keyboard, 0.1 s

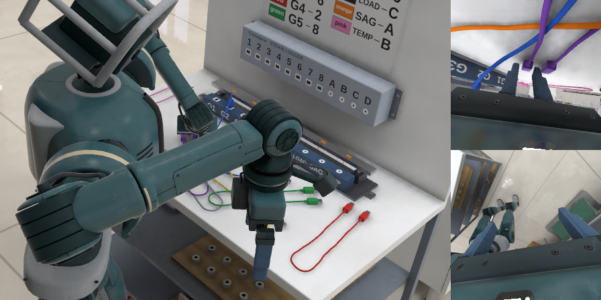R 104 679 749, 0 100 0, 5 0 -100, 110. L 2 1067 1644, -4 70 71, -100 2 -7, 25. Base. Camera 1090, 5 56 82, 100 -8 0

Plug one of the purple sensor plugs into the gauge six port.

L> f2
